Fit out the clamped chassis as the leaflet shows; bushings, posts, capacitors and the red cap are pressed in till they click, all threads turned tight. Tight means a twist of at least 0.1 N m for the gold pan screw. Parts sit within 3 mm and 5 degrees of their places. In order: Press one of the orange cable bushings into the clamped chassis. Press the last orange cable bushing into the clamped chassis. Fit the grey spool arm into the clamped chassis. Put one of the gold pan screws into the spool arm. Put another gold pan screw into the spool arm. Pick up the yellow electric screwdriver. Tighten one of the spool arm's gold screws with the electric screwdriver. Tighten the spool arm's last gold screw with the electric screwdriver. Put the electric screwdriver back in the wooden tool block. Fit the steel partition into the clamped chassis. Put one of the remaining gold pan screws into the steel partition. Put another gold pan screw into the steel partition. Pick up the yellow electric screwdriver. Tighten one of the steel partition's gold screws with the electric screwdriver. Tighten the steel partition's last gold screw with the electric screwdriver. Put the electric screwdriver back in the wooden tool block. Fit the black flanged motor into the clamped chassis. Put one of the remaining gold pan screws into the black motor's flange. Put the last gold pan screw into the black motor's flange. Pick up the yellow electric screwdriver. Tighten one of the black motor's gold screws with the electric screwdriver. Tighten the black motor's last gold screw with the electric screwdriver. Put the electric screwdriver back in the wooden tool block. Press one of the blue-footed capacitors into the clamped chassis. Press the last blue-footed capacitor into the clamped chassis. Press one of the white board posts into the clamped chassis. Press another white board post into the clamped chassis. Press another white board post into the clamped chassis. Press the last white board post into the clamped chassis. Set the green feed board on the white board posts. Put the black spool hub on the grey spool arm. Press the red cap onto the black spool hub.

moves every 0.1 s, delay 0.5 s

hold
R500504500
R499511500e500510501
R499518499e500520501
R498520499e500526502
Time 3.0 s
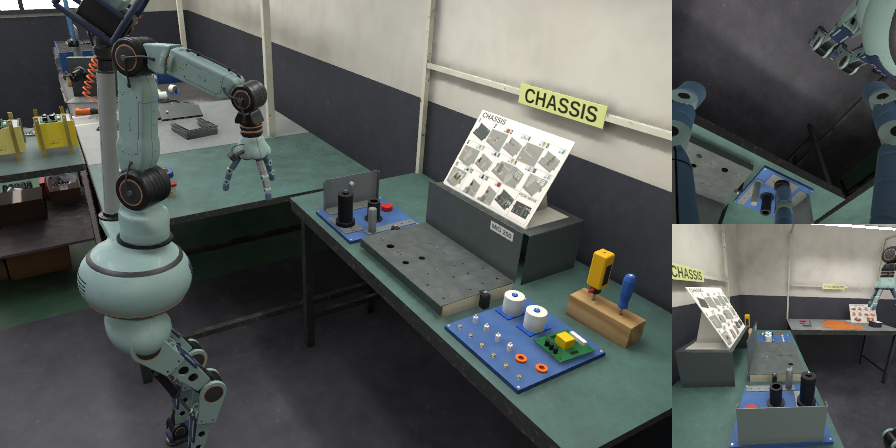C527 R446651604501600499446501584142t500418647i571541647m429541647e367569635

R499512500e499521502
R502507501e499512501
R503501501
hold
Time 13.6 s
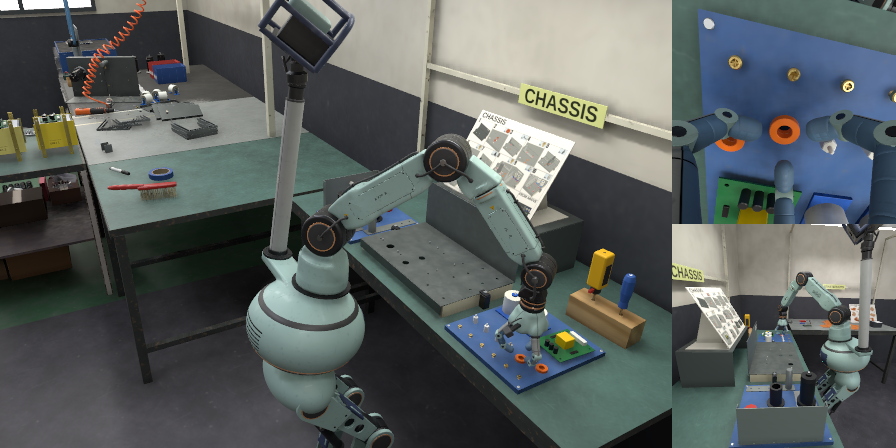C527 R623738527500600500484500599042t500471633i525515633m475515633e569614556

hold
hold
Rt500506500i496498500m504498500
hold
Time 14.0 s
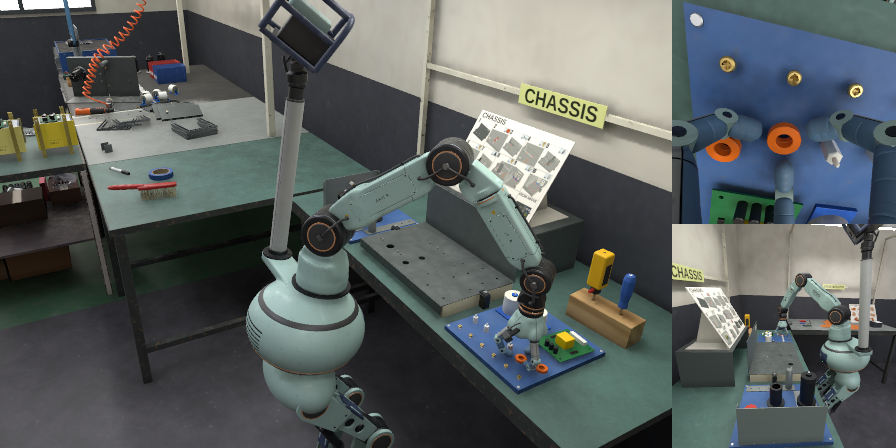C527 R623741527500600500484500599042t500471633i525515633m475515633e570616556

Ri496497500m504498500
Rt500503500i496497500m504498500
Ri499499500m504498500
Rt500502500i501501500m504498500
Rt500503500m504497500
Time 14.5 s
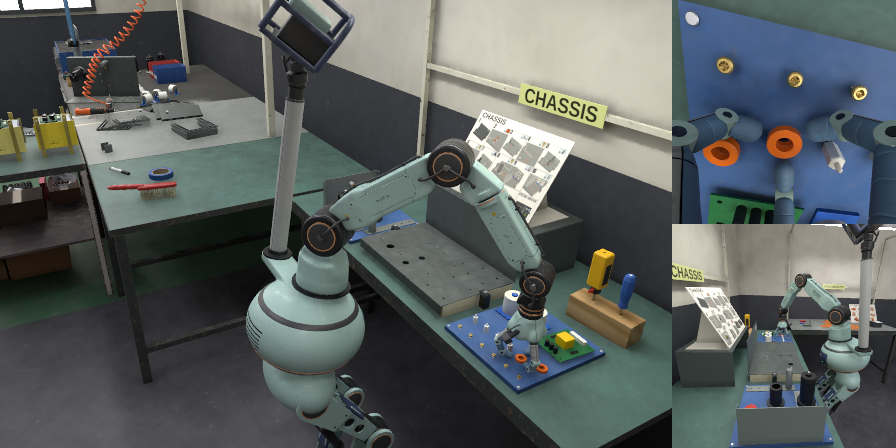C527 R623742527500600500484500599038t500474632i523514632m477514632e570616556

Rt500503500
Rt500499500i498499500m501499500
Rt500501498i494497497m504497497
Rt500504497i491495496m507495495
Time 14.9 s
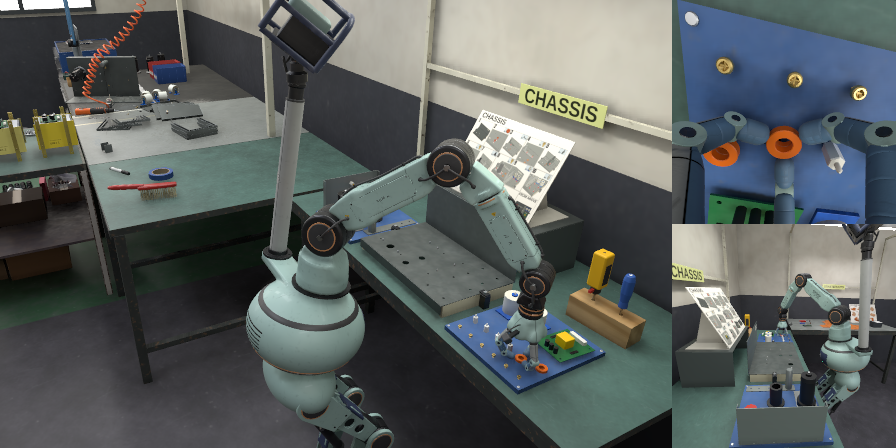C527 R623742527500600500484500599029t500478632i520511632m481511632e570616556

Rt500504498i495497497m505497497
Ri497498498
hold
Rm505497497
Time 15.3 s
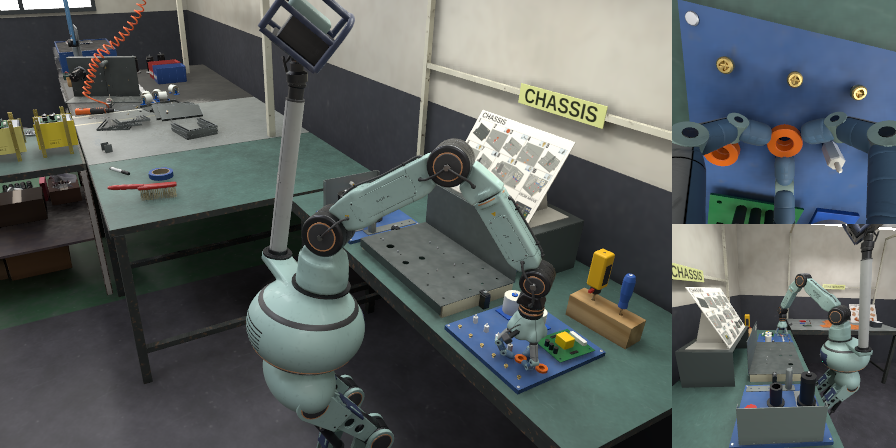C527 R623742527500600500484500599027t500479632i520512632m483510632e570616556

Ri496497498
Rm505496497
R500497499t500504498
R500491499
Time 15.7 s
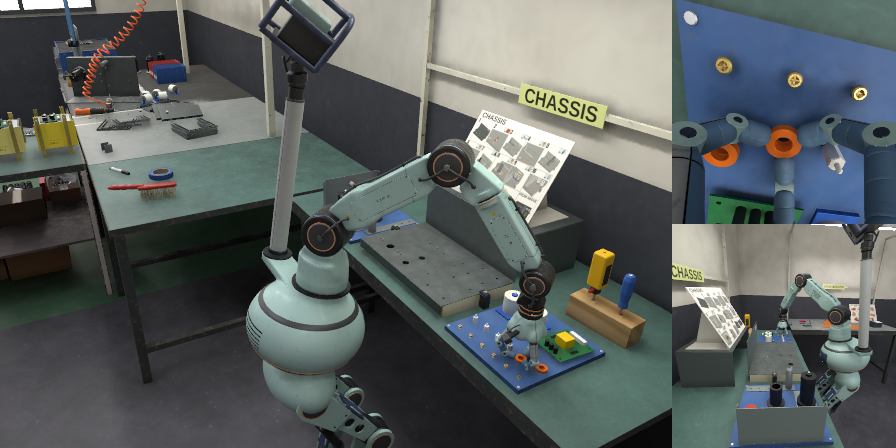C527 R623742527500600500484500599025t500479632i518511631m484510632e570616556

R498484503
R496478508i495497498
R492477520
R486479534
R482484544
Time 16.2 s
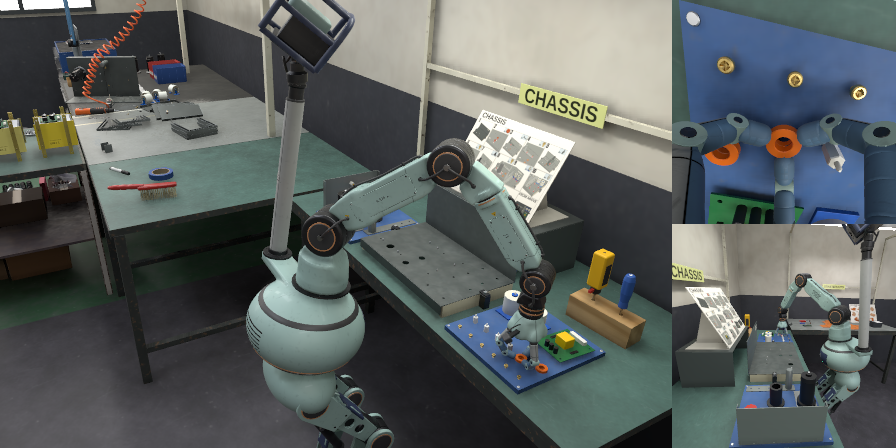C527 R623740527500600500484500599025t500479632i518510631m484510632e570615556

R481489548t500505497i495497497m506495496
R480493549i495496497
R480496550
R479497551
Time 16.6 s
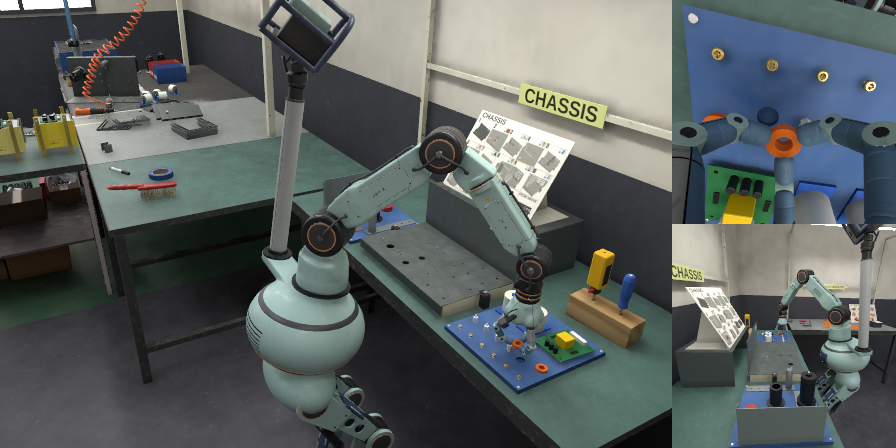C527 R619731536500600500484500599024t500479632i518510631m484509632e564607562

R480497550
R480497550
R480498549
R480497550
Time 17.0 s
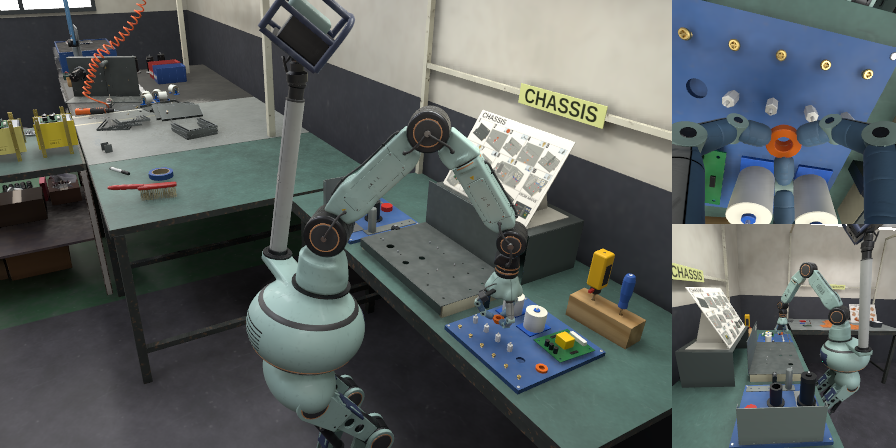C527 R610727560500600499484501599024t500479631i518510631m484509631e556598574

R480496550
R479496550
R480495549
R480495549
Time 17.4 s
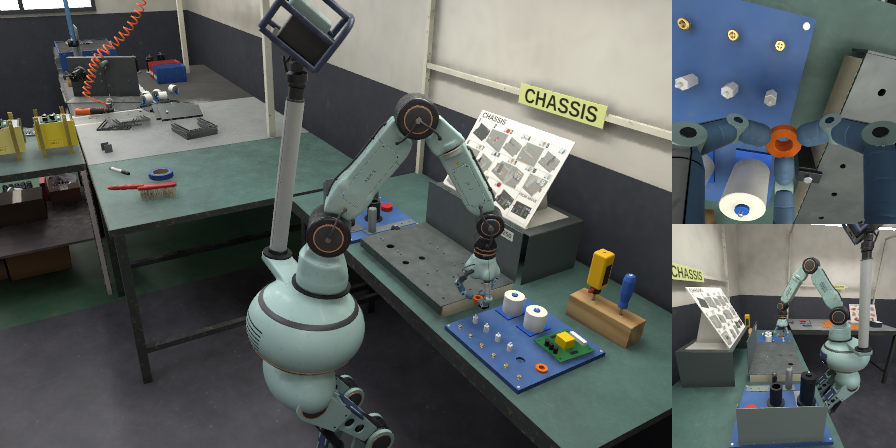C527 R602726579500600499484501599024t500479631i518510631m484509631e550594583

R480495549
R481495549
R481496550
R480499550
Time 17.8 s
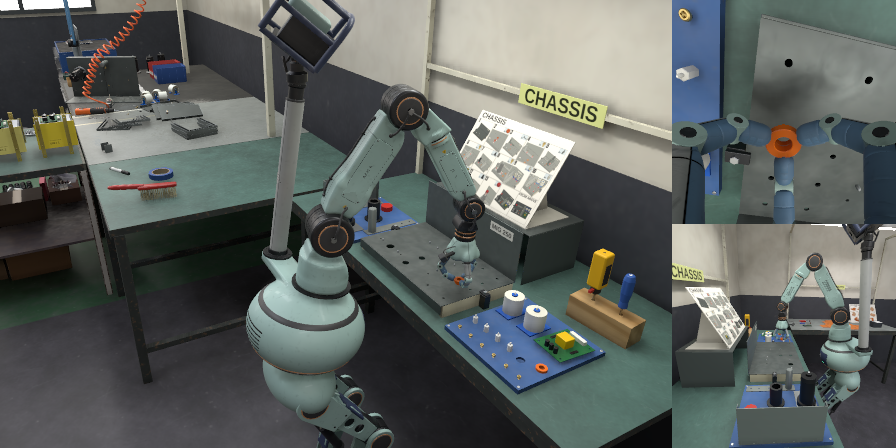C527 R593724601501600499484501599024t500479631i518510631m484509631e543591591

R480503550
R483508544
R486515536
R491519524
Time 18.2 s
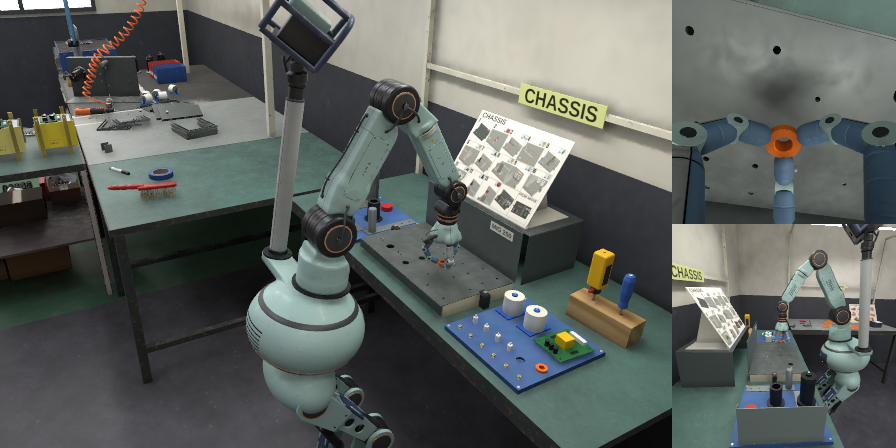C527 R583722626501600500484500599024t500479631i518510631m484509631e538590598

R496517512
R500511503
R500505500500500500500
hold
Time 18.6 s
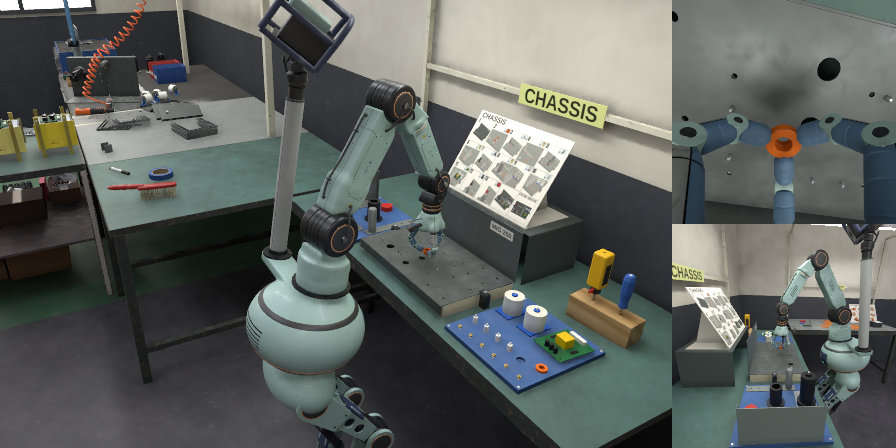C527 R576727644500600500484500599024t500479631i518510631m484509631e538593607

hold
Rm506494496
R500501500
R500501501
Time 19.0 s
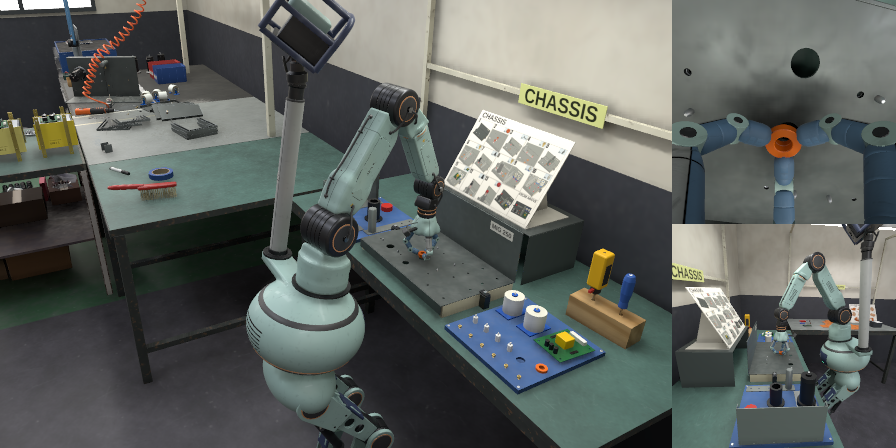C527 R575731645500600500484500599024t500479631i518510631m484509631e541596611

R500502502
R500503503
R500504503
R500506502
R500506500
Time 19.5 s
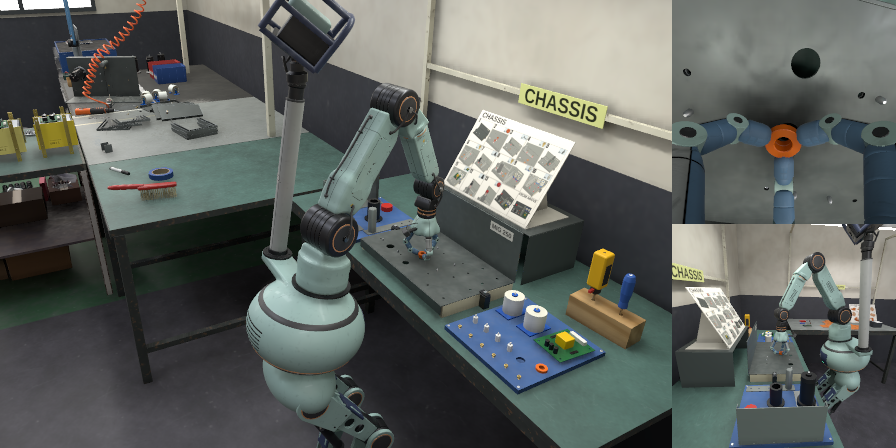C527 R575731646500600500484500599024t500479632i518510631m484509632e541596612

R500505500
Rt500502500i497498499m503497498
R500504499t500499501i500499500m500499500
Rt500497501i502500500m498501500
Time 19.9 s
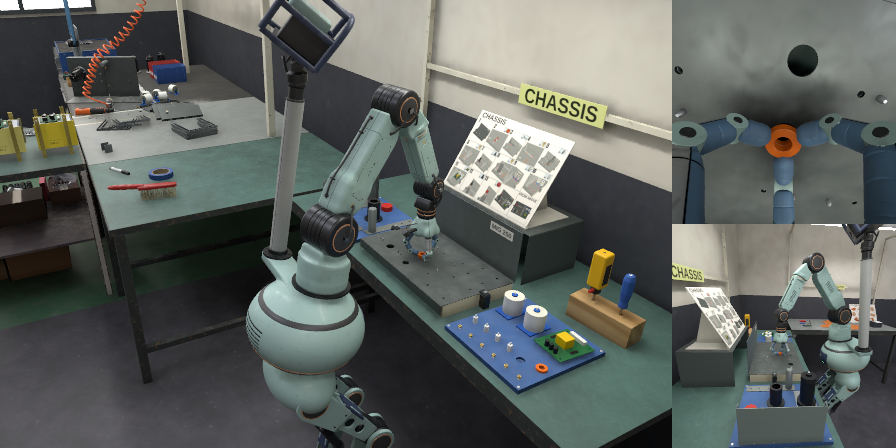C527 R575733647500600500484500599024t500479631i518510631m484509631e542597613

Rt500495501i503501499m496501500
hold
Rt500498500
hold
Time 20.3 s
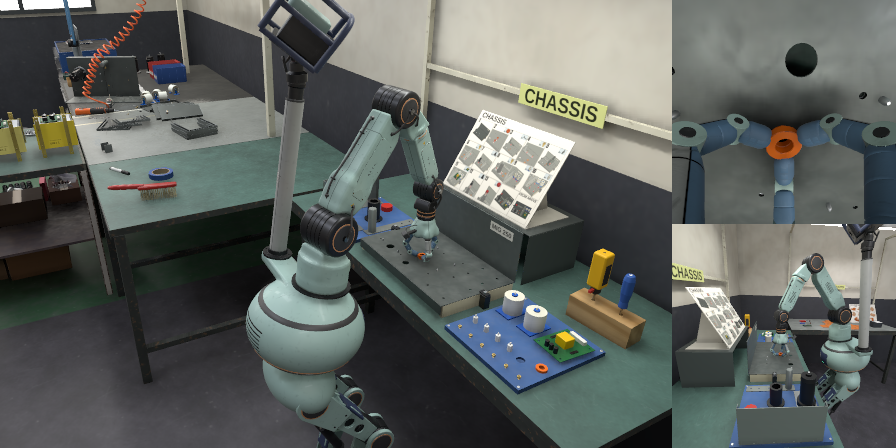C527 R575734647500600500484500599025t500480630i519511632m484510631e542598613

hold
R500498500m499501501
R500494500
R500492499t500512502i491495502m509495502
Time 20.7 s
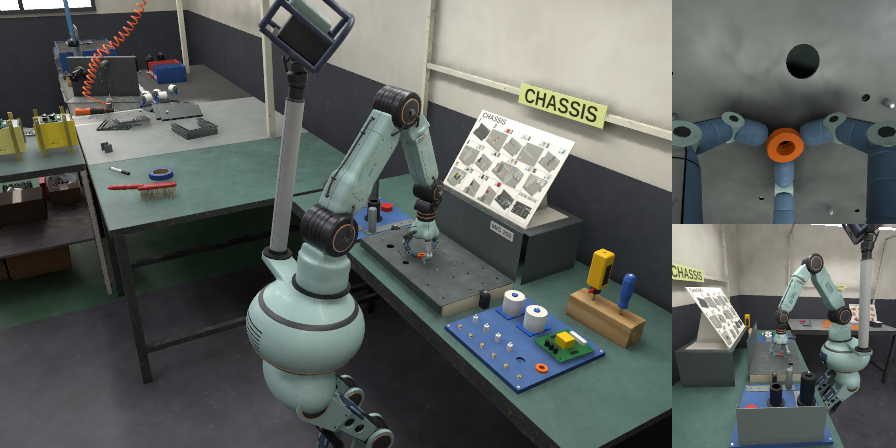C527 R575734647500600500484500599032t500475631i521512631m481511631e543598613

R499491499m509495501
R499493499t500511501i491495501m509495500
Rt500497500i499500499m503499498
Rt500496499i498499497m505498495
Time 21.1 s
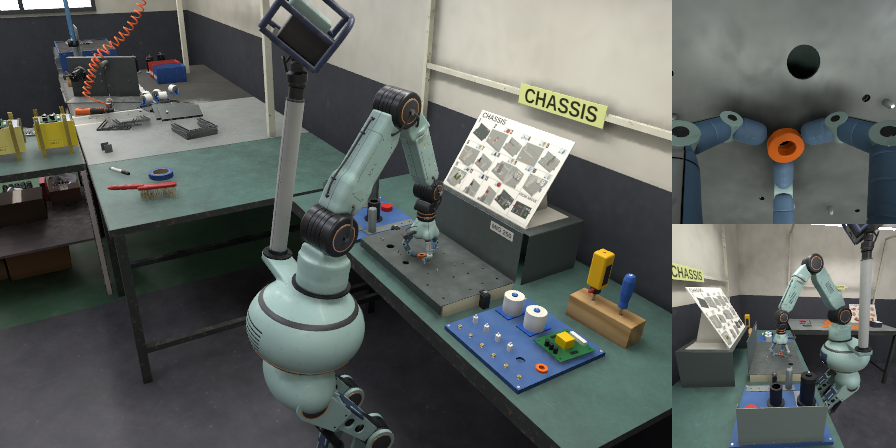C527 R575733647500600500484500599033t500475631i522512631m480511632e542597613

Rt500498498i497499496m507497494
Rt500506497i492495495m510494494
Rt500507497i492496496
Rt500503502i499499503m500500503
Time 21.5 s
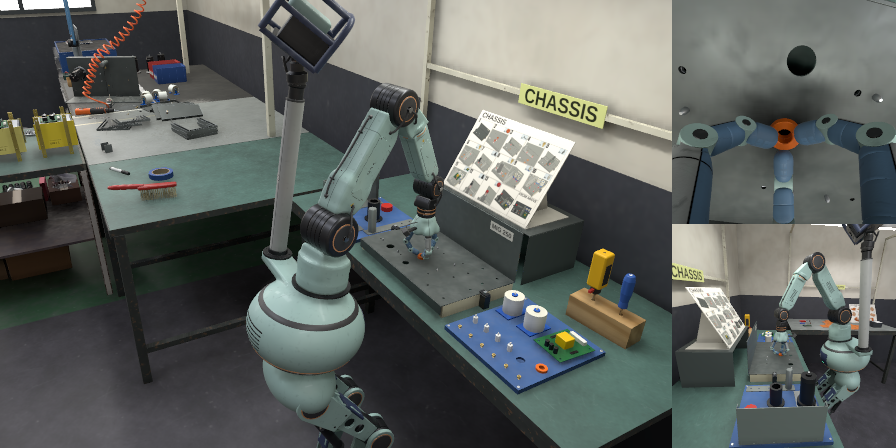C527 R575730646500600500484500599015t500486632i513508633m485508635e541596611

Rt500501503i501501504
Rt500498502i502501502m499502502
Rt500502499i496498498m504498498
Rt500501499i499499499m501499499
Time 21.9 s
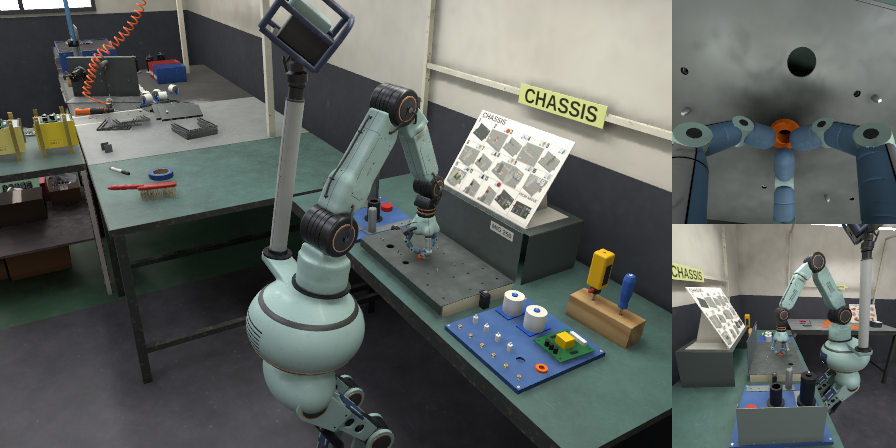C527 R575730646500600500484500599006t500486630i509505629m493504629e541596611

Rt500504498i496498498m504498498
R500503500t500505497i494497496m506497496
R500506500t500500502i501501502m497502502
R500508500t500499502m497502502
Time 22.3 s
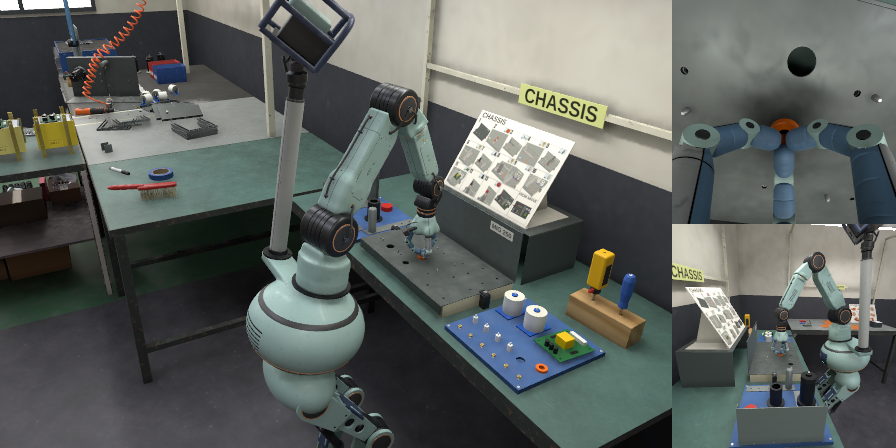C527 R575730646500600500484500599006t500488632i509505632m492505632e541596611

R500509500
R500512500
R500514500i502501503m497502503
Rt500498502i502501502m498501502
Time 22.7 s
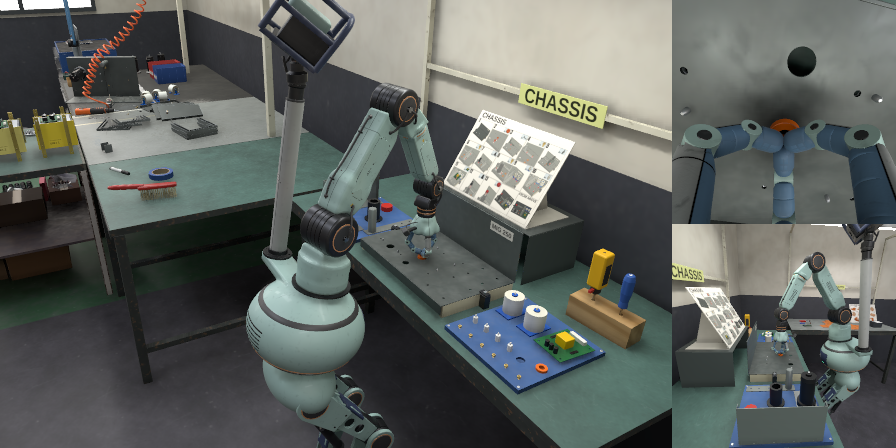C527 R575731646500600500484500599001t500491631i508504631m494503631e541596612

R500510500t500499502i500500502m499500502
R500502500t500496502i503502502m497502502
R500494500t500491503i508505503m492505503
R500489500t500488503i511506502m488507502
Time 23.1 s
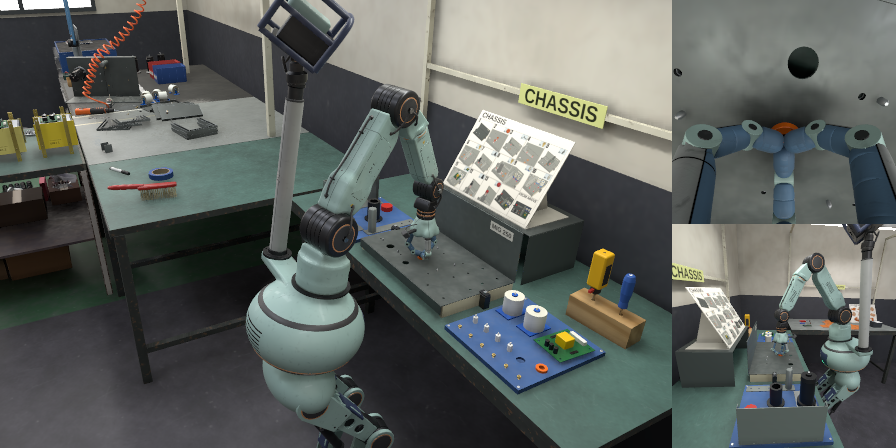C527 R575733646501600500484500599002t500491630i508505630m493504630e542597613

R499487500t500490501i509505501
R499492500t500495500m494503501
R500497500
hold
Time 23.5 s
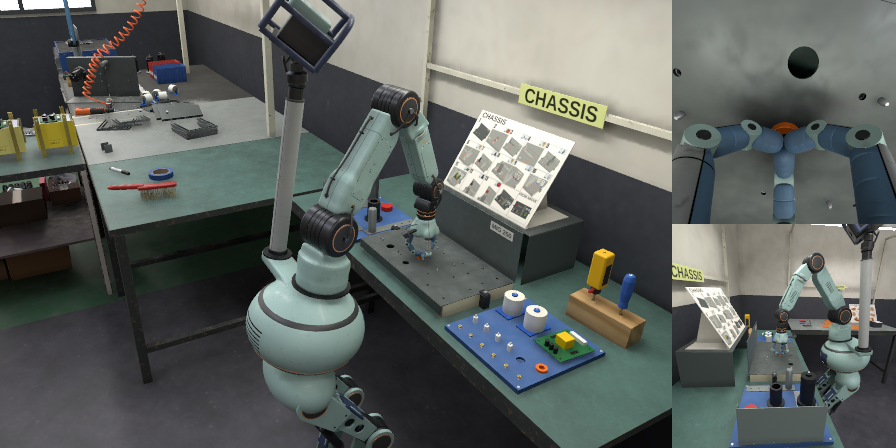C527 R575732646500600500484500599008t500487631i510506631m490506631e541596612

hold
R500494499t500495500i505503500m495503500
R502488497t500493500i506504500m494504500
R506483486500499500500m495503500
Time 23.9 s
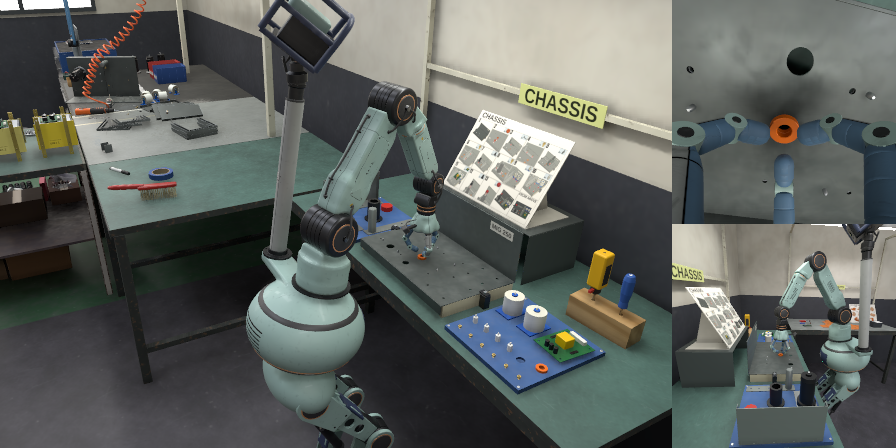C527 R575728646500600500484500599028t500478632i519511632m481511632e539595610

R512481473500497500500
R517485462500496500500
R520491456500496500500
R522496453500495500500
